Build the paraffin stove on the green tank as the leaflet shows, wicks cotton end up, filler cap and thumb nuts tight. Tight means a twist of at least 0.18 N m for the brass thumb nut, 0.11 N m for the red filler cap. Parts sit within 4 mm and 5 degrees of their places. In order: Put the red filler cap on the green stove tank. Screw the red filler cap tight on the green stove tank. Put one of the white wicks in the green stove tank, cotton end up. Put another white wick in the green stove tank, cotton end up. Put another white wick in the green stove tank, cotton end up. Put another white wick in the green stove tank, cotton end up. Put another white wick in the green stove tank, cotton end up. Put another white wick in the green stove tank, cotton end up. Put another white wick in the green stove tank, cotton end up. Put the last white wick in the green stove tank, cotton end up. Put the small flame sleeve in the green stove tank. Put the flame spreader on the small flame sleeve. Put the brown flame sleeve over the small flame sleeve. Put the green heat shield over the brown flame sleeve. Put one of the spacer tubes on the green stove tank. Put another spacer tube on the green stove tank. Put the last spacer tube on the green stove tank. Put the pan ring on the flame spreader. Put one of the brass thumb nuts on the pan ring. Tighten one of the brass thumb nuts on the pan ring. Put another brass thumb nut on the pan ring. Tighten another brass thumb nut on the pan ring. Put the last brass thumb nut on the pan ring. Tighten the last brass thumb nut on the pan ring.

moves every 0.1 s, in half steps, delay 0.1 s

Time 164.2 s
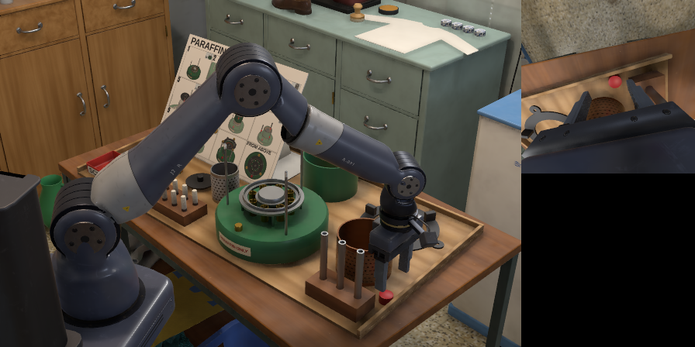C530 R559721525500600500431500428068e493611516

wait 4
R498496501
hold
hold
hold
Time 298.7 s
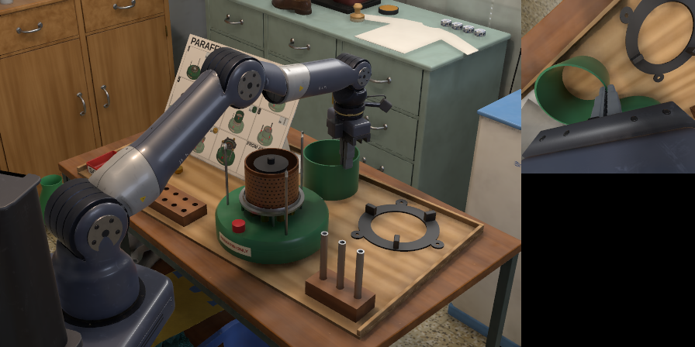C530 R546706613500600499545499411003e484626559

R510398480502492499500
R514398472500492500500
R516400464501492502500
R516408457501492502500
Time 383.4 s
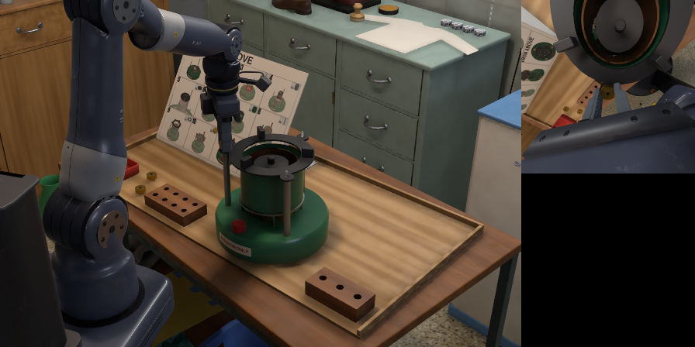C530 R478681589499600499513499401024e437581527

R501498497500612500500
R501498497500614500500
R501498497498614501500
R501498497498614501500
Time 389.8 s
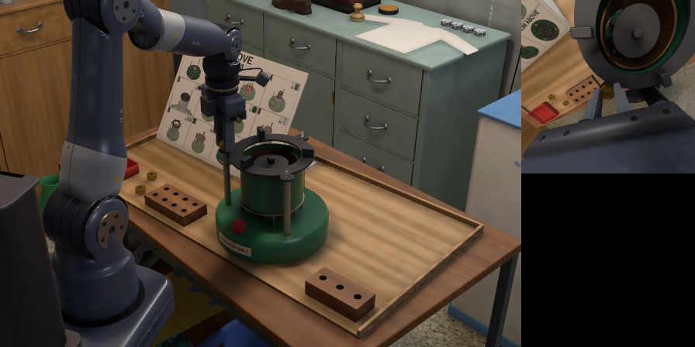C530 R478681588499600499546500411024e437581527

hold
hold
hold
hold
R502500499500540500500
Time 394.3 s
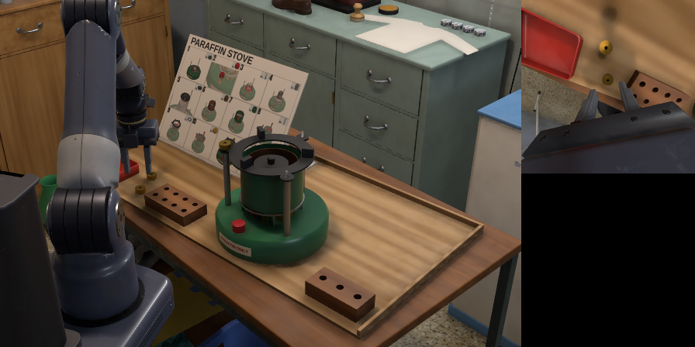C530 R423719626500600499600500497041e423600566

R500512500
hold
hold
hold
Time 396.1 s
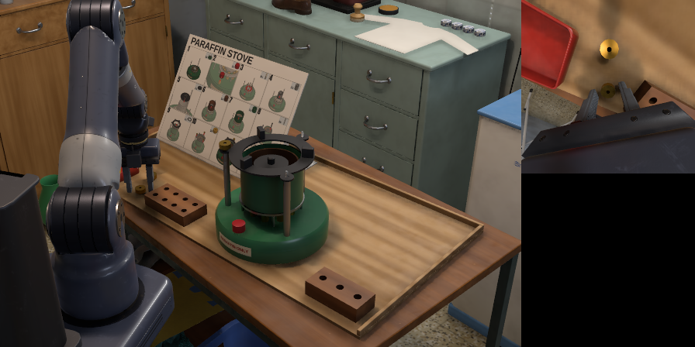C530 R423731626501600500600499502041e423606572

R501500497
R501498497500500500460
hold
hold
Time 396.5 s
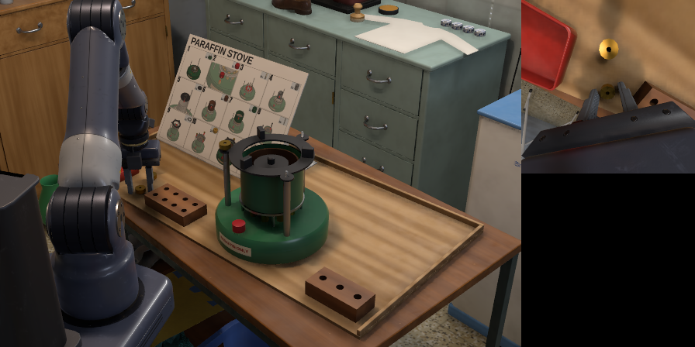C530 R423731626501600500600499502033e423607573

hold
hold
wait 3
R499482498501498502500
R501462497501494502500
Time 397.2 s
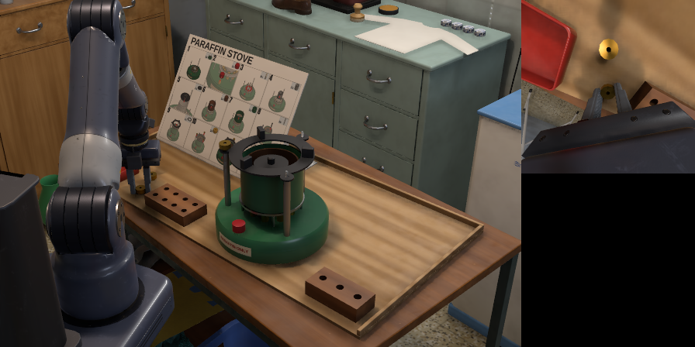C530 R423731626500600500600500503025e423607573

R511434494500486500500
R521412493500474500500
R534404489500464500500
R548406487500460500500
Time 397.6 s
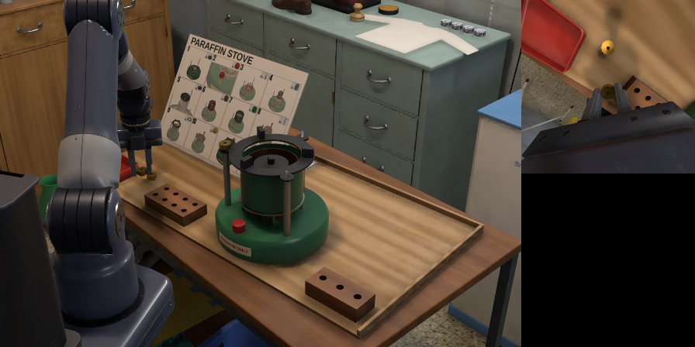C530 R426715625500600500598500518025e424599565

R560412483499456498500
R567418481499450498500
R575424478500446500500
R581430478500444500500
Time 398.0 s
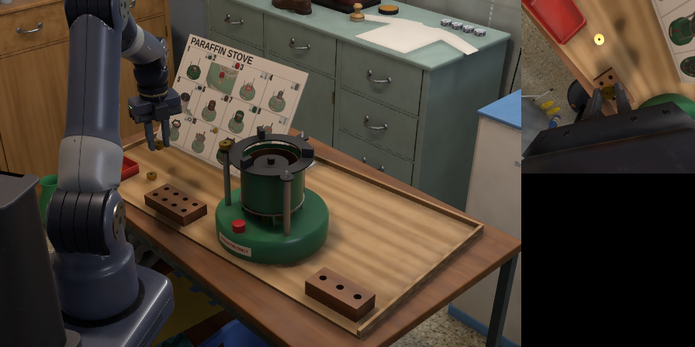C530 R440696622500600500586500551025e429591553

R583436478499442498500
R585440477499442498500
R589442476499440498500
R593446475499438498500
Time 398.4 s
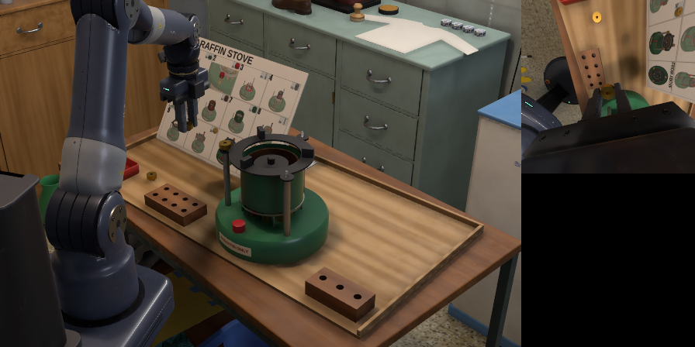C530 R459682617500600500556500583025e434587545

R593450475500440500500
R593452475500440500500
R595456474499440498500
R598460473499442498500
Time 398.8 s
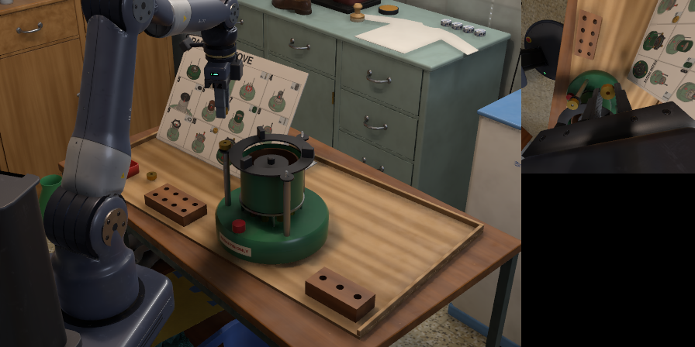C530 R482670611500600500507500600025e442586540

R598466473499448498500
R598470473499450498500
R598476473500454500500
R598484473500458500500
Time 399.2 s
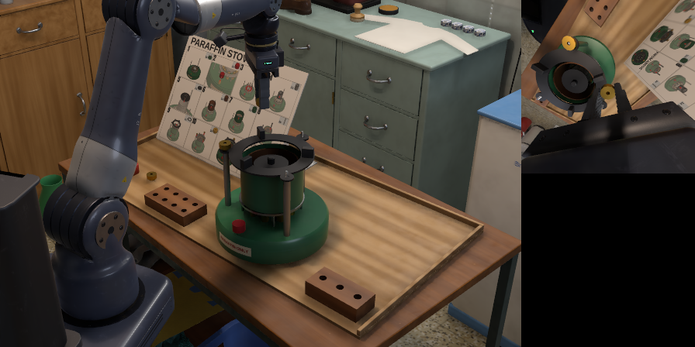C530 R504664605500600500469500595025e451589541

R589502476499466498500
R571516480499474498500
R541522489500484500500
R517520495502492499500
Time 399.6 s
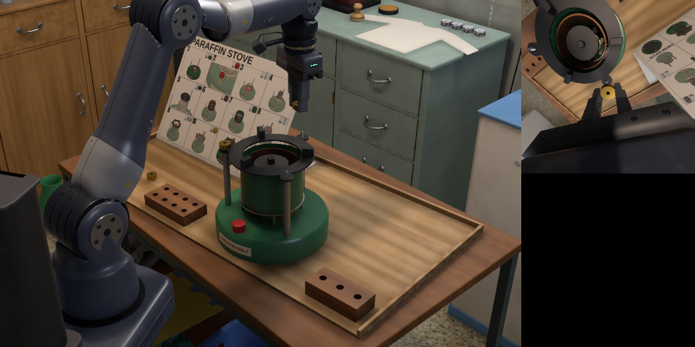C530 R519665601500600499451500587025e459593542

R503512497
hold
hold
hold
hold
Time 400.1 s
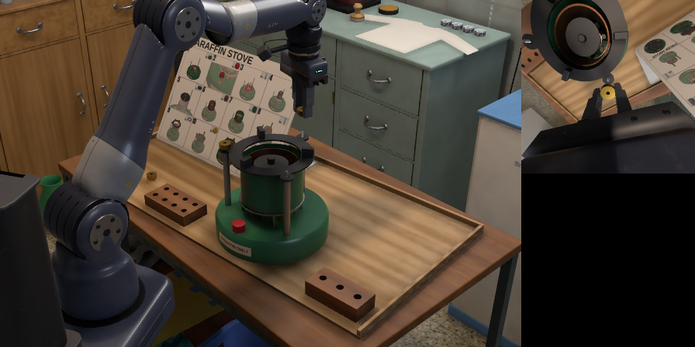C530 R520668601500600500449500586025e460594543

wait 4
R498512501
R498526501
R499536498498500501500
R499538498
R500532500
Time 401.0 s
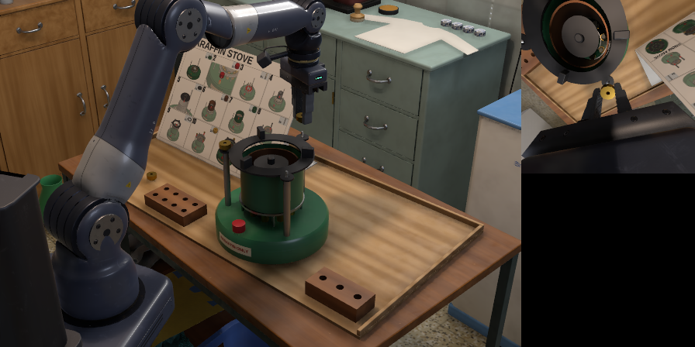C530 R520673601500600500449500586025e461595544

R499526498
R499520498
R499514498
R499508498
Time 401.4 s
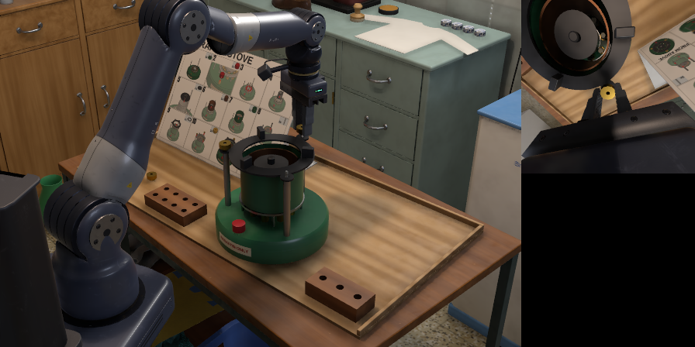C530 R520680601500600499449501586025e462596545

hold
hold
R499498498
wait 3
R499500498499528498504
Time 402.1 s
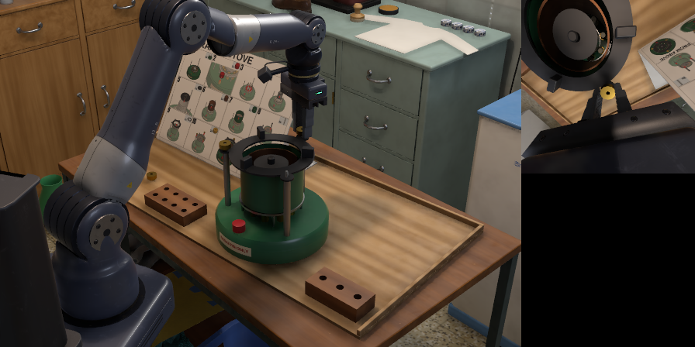C530 R520680601500600499449500586025e462596545

R499500498499562498500
R499500498500588500500
R499500498500604500500
R499500498500614500500
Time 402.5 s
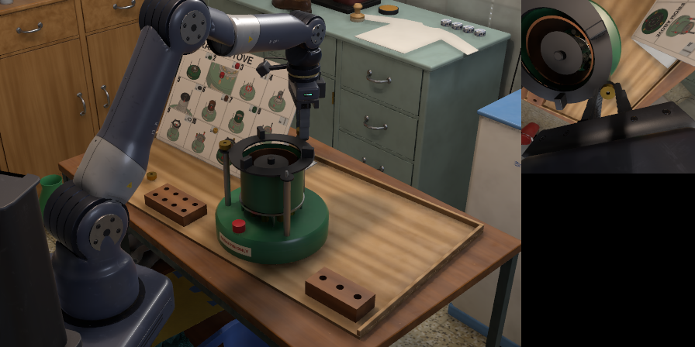C530 R520680601500600499499501600025e462596545

R499500498500614500500
R499500498500616500500
R499500498499614498500
R497500499499614498500
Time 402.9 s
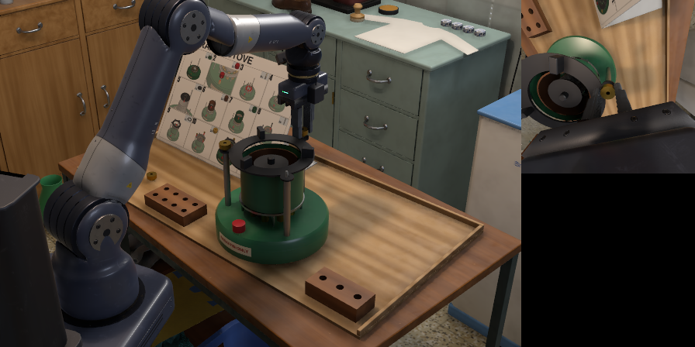C530 R520680601500600499582500557025e462596545

R497500499500616500500
R497500499502616499500
R497500499502616499500
R497500499500614500500
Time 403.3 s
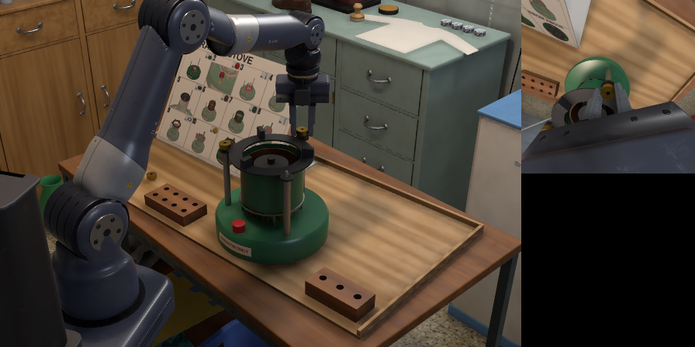C530 R520680601500600499599499483025e462596545

R497500499500614500500
R497500499500616500500
R497500499500616500500
R497500499502614499500
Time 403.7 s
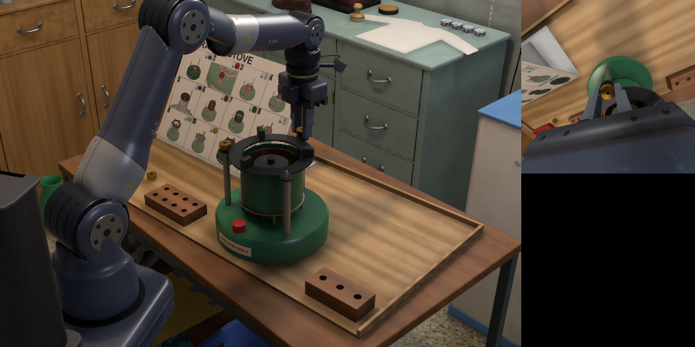C530 R520680601500600499550499413025e462596545

R497500499500614500500
R498500501500614500500
R498500501500616500500
R498500501500616500500
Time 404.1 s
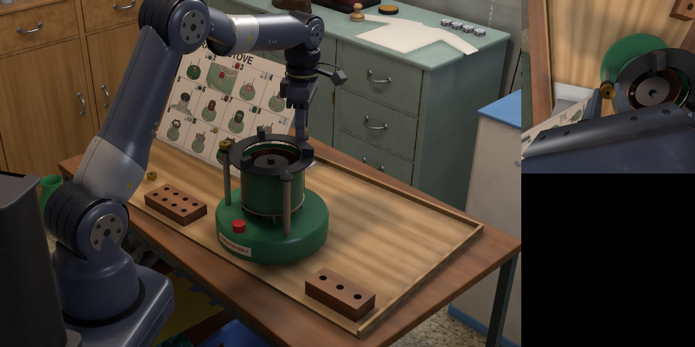C530 R520680601500600499456499410025e462596545

R498500501500616500500
R498500501500616500500
R500500500499616498500
R500500500499614498500
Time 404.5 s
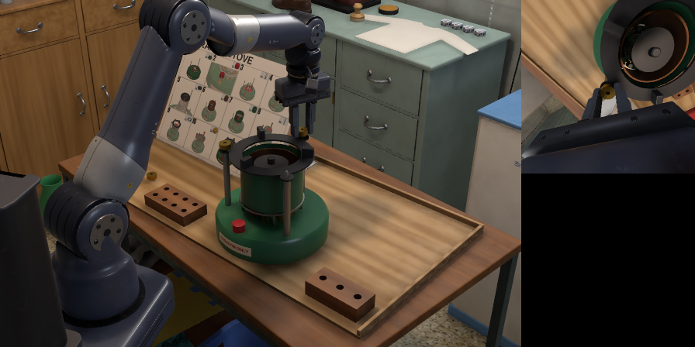C530 R520680601500600499403500477025e462596545

R500500500502612499500
R500500500502596499500
R500500500500570500514
R499500498500514500507
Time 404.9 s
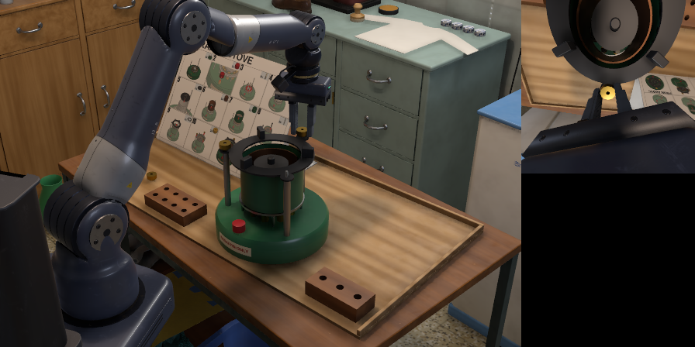C530 R520680601500600499409500541025e462596545

R499500498500458500500
R499498498500416500500
R499498498500394500500
R499498498502388499500
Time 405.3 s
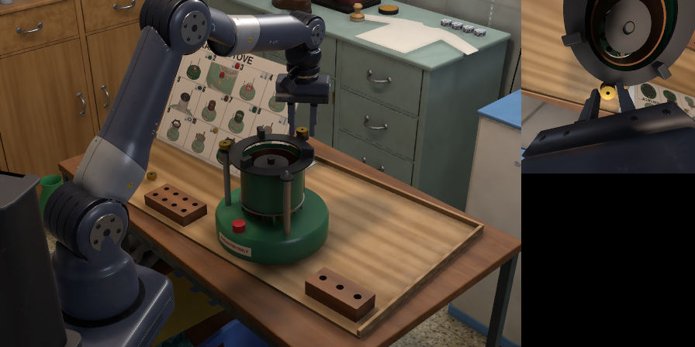C530 R520680601500600499400500494032e462596545

R499498498502388499500
R499498498500388500500
R499498498498388501500
R497500499500388500500
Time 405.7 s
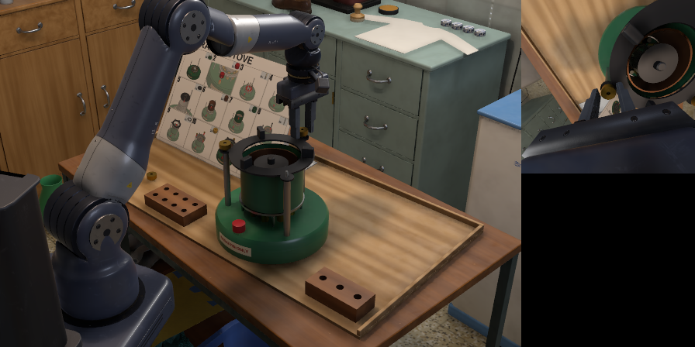C530 R520680601500600499440499420032e462596545

R497500499500388500500
R499498498500388500500
R499498498500386500500
R499498498500388500500
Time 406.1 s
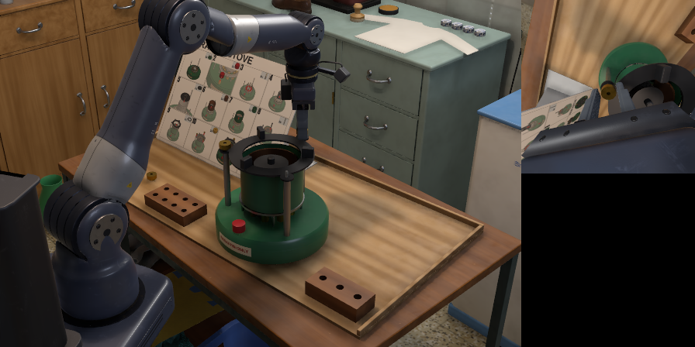C530 R520680601500600499511499401032e462596545

R499498498498388501500
R499498498498386501500
R499500498500386500500
R499500498500388500500
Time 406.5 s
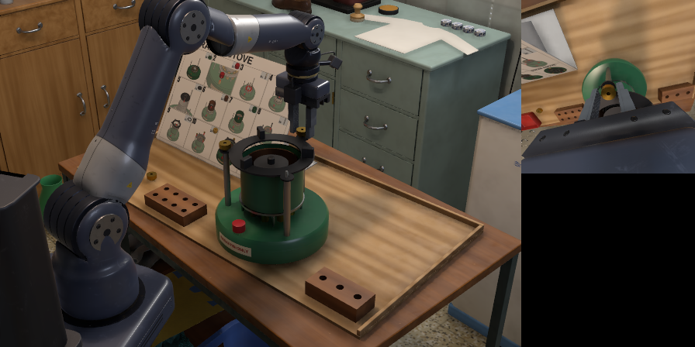C530 R520680601500600499582499443032e462596545

R499498498500388500500
R499498498500386500500
R499498498500386500500
R499498498500386500500
